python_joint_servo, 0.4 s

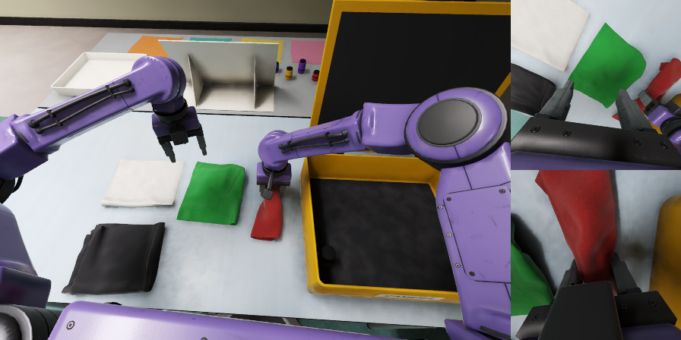R joints 112 -1 40 85 -39 -55 73, 490 -9 17, 0 -1 -100, 6 -100 1, 48. L joints 89 55 98 108 -47 -120 -63, 483 220 191, 0 -1 -100, 39 -92 1, 70. Torso joints 677. Base. Head 6 54. Camera 122 7 643, 58 6 -81, 10 -100 0
right.servo_j([1.956, -0.017, 0.702, 1.492, -0.688, -0.967, 1.277])
right.gripper.move(0.048)
left.servo_j([1.557, 0.964, 1.718, 1.887, -0.819, -2.096, -1.102])
left.gripper.move(0.070)
torso.move(0.677)
base.move(0.000, 0.000, 0.000)
head.move(0.100, 0.950)

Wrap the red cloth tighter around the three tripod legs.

right.servo_j([1.975, -0.012, 0.707, 1.506, -0.678, -0.975, 1.281])
right.gripper.move(0.045)
left.servo_j([1.558, 0.965, 1.718, 1.888, -0.818, -2.096, -1.101])
